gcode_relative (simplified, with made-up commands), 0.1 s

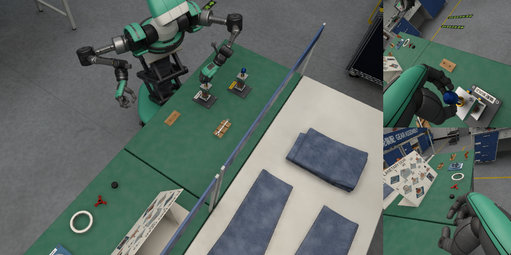R 529 -455 271, 70 26 -67, 34 -94 -2, 7, tips 17 32 106, 18 63 108, 7 43 74, -10 40 66, -21 39 59. L 530 19 183, 0 0 -100, 7 100 0, 25, tips 14 -25 124, 26 -67 126, 7 -63 125, -10 -43 56, -22 -41 51. Base. Camera 1510 -753 1574, -45 31 -84, 55 84 2

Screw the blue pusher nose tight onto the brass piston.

T2 G91 G1 X-0.4 Y0.4 Z0.1 A-0.1 B0.3 C11.2 S34.6
T2 M100 (middle) -1.0 -1.4 0.9
T2 M100 (ring) 0.0 1.2 4.2
